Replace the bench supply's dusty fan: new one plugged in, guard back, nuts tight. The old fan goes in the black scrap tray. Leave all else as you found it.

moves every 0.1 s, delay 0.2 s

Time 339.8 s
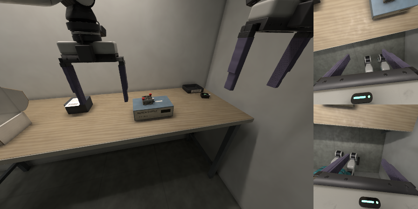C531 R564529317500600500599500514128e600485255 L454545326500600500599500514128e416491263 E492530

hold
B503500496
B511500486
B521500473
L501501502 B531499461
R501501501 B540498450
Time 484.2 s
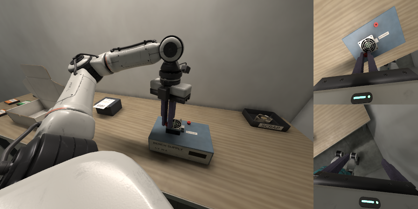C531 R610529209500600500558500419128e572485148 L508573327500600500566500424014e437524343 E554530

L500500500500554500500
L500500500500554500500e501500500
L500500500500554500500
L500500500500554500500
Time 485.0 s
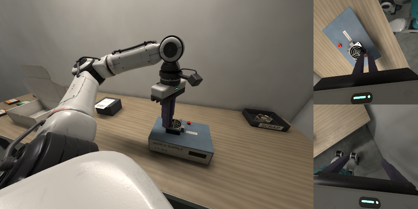C531 R610529209500600500558500419128e572485148 L508573328500600500420500440014e438526344 E554530

L500500499500554500500
L500500499500554500500
L500500500500554500500e501501500
L500500500500554500500
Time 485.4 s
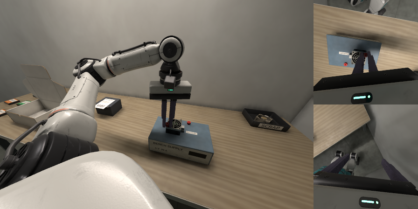C531 R610529209500600500558500419128e572485148 L508573327500600501402500519014e438527344 E554530

L500500500500553500500
L500500500500553500500
L500500500500554500500e501500500
L500500500500550500500
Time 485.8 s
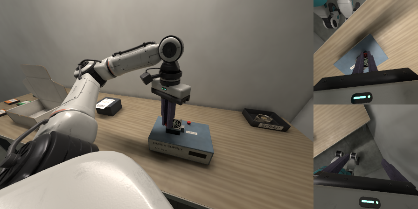C531 R610529209500600500558500419128e572485148 L508573328500600500447500585014e438529344 E554530

L500500500500531500500
hold
hold
L500500500500500500500
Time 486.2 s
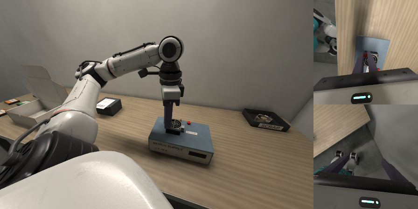C531 R610529209500600500558500419128e572485148 L508573328500600500503500600014e438529345 E554530

hold
L500500500500500500511
hold
hold
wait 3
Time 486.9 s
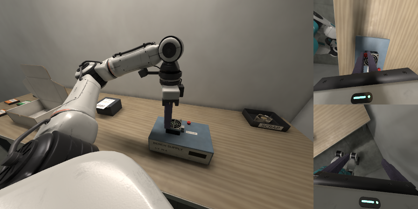C531 R610529209500600500558500419128e572485148 L508573328500600500503500600025e438529345 E554530

L500500500500496500500
L500500500500475500500
L500500500500453500500
L500500500500444500500e500494498
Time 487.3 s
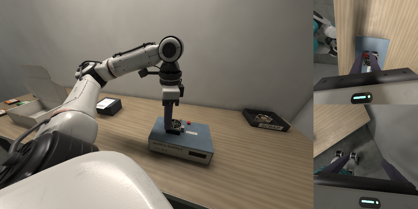C531 R610529209500600500558500419128e572485148 L508573328500600500495500600025e438529345 E554530

L500500500500443500500
L500499500500442500500
L500500500500442500500
L500500500500442500500e500496499
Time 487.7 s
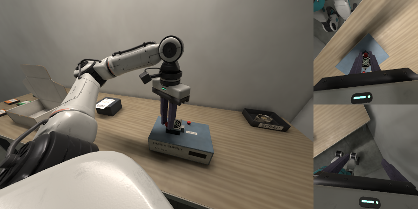C531 R610529209500600500558500419128e572485148 L508573328500600500422500563025e438527344 E554530

L500500500500442500500
L500500499500442500500
L500500499500443500500e499497499
L500500500500443500500
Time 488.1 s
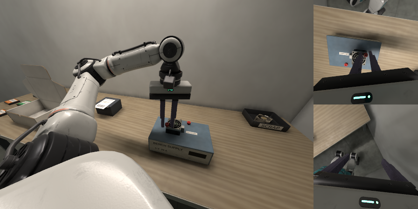C531 R610529209500600500558500419128e572485148 L508573328500600500402500478025e438527344 E554530

L500500500500442500500
L500500500499442500500e498496498
L500500500499442500500
L500500500500442500500
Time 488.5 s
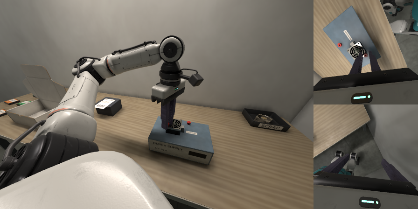C531 R610529209500600500558500419128e572485148 L508573327500600500455500411025e438525343 E554530

L500500500500442500500e499497499
L500500500500442500500
L500500500500442500500e498495498
L500500500500442500500
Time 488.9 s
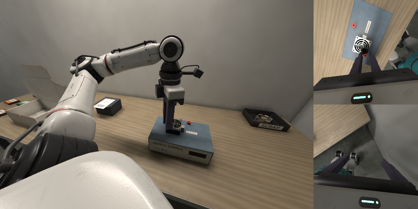C531 R610529209500600500558500419128e572485148 L508573327500600500541500409025e437524343 E554530

L500500500500443500500
L500500500500443500500
L500500500500442500500e498495498
L500500500500442500500
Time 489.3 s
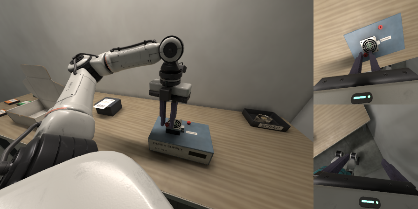C531 R610529209500600500558500419128e572485148 L508573327500600500597500474025e437522342 E554530

L500500500500442499500
L500500500500442499500e497495497
L500500500500446500500
L500499500500467500500
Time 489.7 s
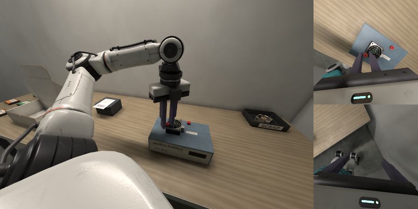C531 R610529209500600500558500419128e572485148 L508573327500600500580499559025e436520341 E554530

L500500500500489500500
hold
hold
L500500500500500500475
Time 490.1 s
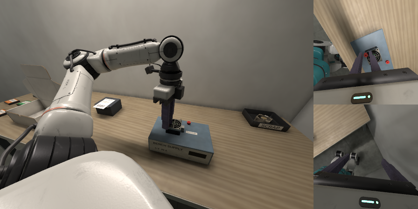C531 R610529209500600500558500419128e572485148 L508573327500600500550500587025e436519341 E554530

hold
hold
hold
hold
hold
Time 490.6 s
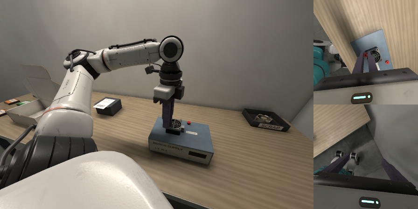C531 R610529209500600500558500419128e572485148 L508573327500600500550500587014e436519341 E554530

L500500500500504500500
L500500500500523500500
L500500500500543500500
L500500500500552500500
L500500500500554500500e500503501
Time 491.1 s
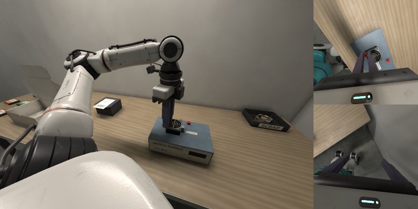C531 R610529209500600500558500419128e572485148 L508573327500600500570500572014e436521342 E554530

L500500500500554500500
L500500500500554500500
L500500500500554500500e501502501
L500500500500553500500
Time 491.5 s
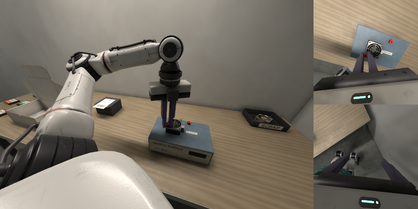C531 R610529209500600500558500419128e572485148 L508573327500600500600500497014e436523342 E554530

L500500500500553500500
L500500500500554500500e502500500
L500500500500554500500
L501500500500554500500
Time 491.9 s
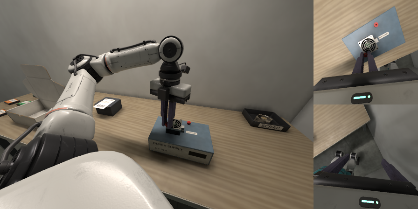C531 R610529209500600500558500419128e572485148 L508573327500600500566500425014e437523343 E554530

L501500500500554500500
L501500500500553500500
L501500500500553500500e501502501
L500500500500554500500
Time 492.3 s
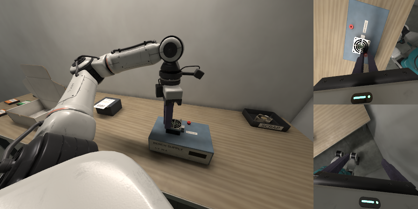C531 R610529209500600500558500419128e572485148 L508573327500600500489500401014e438525343 E554530

L501500499500554500500
L501500499500554500500e501499500
L501500499500554500500
L500500499500553500500
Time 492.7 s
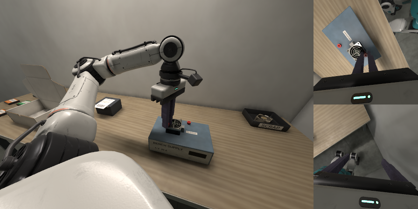C531 R610529209500600500558500419128e572485148 L508573328499600500420500441014e438526344 E554530

L500500499500553500500
L500500499500554500500e499503501
L500500499500554500500
L500500499500554500500
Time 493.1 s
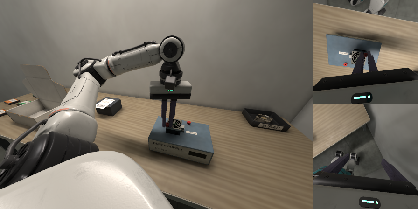C531 R610529209500600500558500419128e572485148 L508573328500600501402499519014e438527344 E554530

L500500499499554500500e499501500
L500500499499554500500
L500500499500554500500
L500500499500550500500
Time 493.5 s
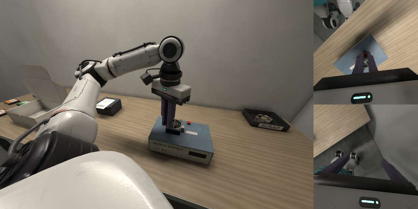C531 R610529209500600500558500419128e572485148 L508573328500600500447500585014e438528344 E554530

L500500500500531500500
hold
hold
L500500500500500500500
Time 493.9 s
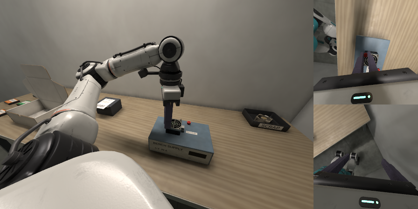C531 R610529209500600500558500419128e572485148 L508573328500600500503500600014e439529345 E554530

hold
L500500500500500500511
hold
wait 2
L500500500500496500500
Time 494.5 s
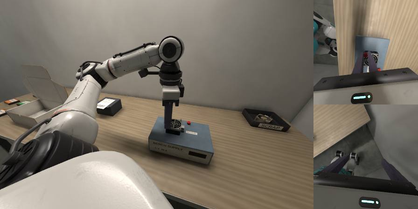C531 R610529209500600500558500419128e572485148 L508573328500600500503500600025e439529345 E554530

L500500500500476500500e499497499
L500500500500454500500
L500500500500445500500
L500500500500444500500e499497499
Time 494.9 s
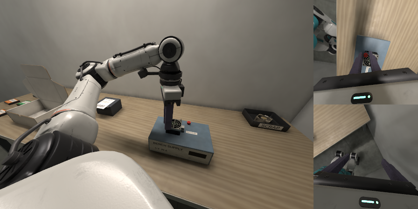C531 R610529209500600500558500419128e572485148 L508573328500600500478500597025e439529345 E554530

L500500500500443500500
L500500500500443500500e499494498
L500500500500443500500
L500500500500443500500
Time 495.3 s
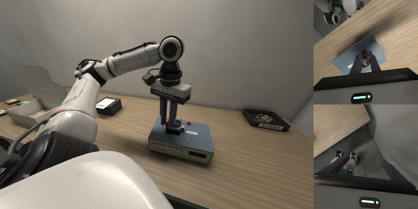C531 R610529209500600500558500419128e572485148 L508573327500600500411500546025e438527344 E554530

L500500500500444500500
L500500500500444500500
L500500499500443500500e498494498
L500500499500443500500
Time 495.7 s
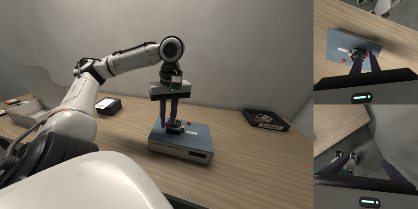C531 R610529209500600500558500419128e572485148 L508573328500600500408500462025e438526344 E554530

L500500500500443500500
L500500501500443500500
L500500500500443500500e498497499
L500500500500444500500
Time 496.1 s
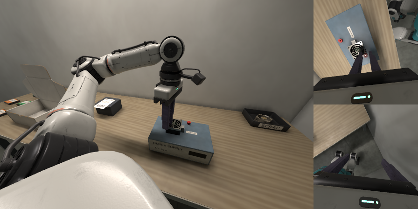C531 R610529209500600500558500419128e572485148 L508573327500600500471500404025e438525343 E554530

L500500500500444500500
L500500500500443500500e498496498
L500500500500443500500
L500499500500443500500
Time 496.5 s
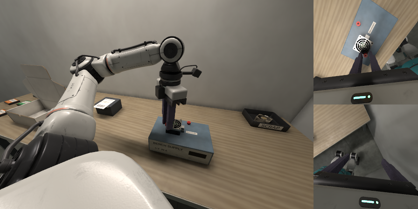C531 R610529209500600500558500419128e572485148 L508573327500600500554500416025e437523343 E554530

L500500500500443500500e497497499
L500500500500444499500
L500500500500444499500
L500500500499443500500e498495498
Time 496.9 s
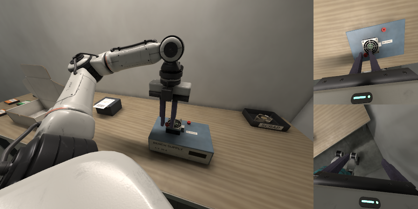C531 R610529209500600500558500419128e572485148 L508573327500600500599500488025e436522342 E554530

L500500500499443500500
L500500500500447500500
L500500500500468500500
L500500500500489500500
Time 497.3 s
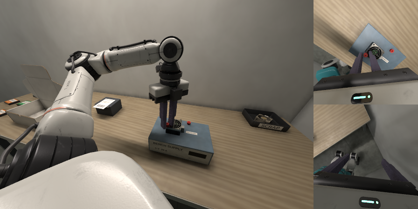C531 R610529209500600500558500419128e572485148 L508573327500600500574500568025e436521342 E554530

hold
hold
L500500500500501500475
hold
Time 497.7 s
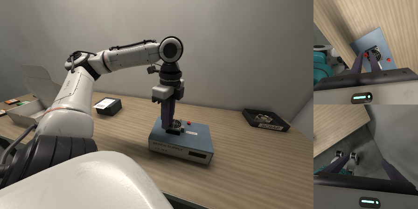C531 R610529209500600500558500419128e572485148 L508573327500600500559500581025e436521342 E554530

hold
hold
hold
hold
